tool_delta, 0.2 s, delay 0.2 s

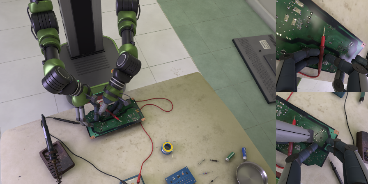R -110 930 462, 34 81 -48, -55 -25 -80, 22, tips 0 -20 145, 12 19 146, -12 19 147. L -42 951 504, -8 95 -29, -67 -27 -69, 13, tips 0 16 129, 12 -14 130, -12 -14 130. Camera 971, 6 84 55, 100 -8 0

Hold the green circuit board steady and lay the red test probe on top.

R498499504500499500505t500495502i500500501m500500500 L500500501500500500511t500505501i500490501m500491501
